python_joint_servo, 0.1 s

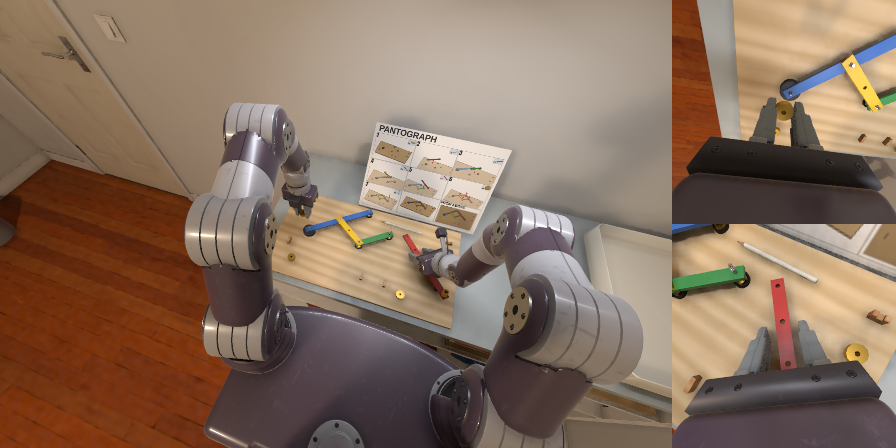R joints 1 36 63 76 -45 -35 -174, 477 -102 31, 49 40 -78, 63 -77 0, 40. L joints 14 30 40 79 0 30 165, 459 290 119, 0 0 -100, -2 -100 0, 23. Torso joints 757. Base. Head 19 57. Camera 9 23 840, 51 18 -84, 33 -95 0
right.servo_j([0.010, 0.628, 1.091, 1.325, -0.781, -0.612, -3.032])
right.gripper.move(0.040)
left.servo_j([0.248, 0.531, 0.694, 1.385, 0.000, 0.528, 2.872])
left.gripper.move(0.023)
torso.move(0.757)
base.move(0.000, 0.000, 0.000)
head.move(0.332, 0.996)

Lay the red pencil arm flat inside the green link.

right.servo_j([0.010, 0.629, 1.089, 1.325, -0.784, -0.610, -3.031])
right.gripper.move(0.000)
left.gripper.move(0.000)
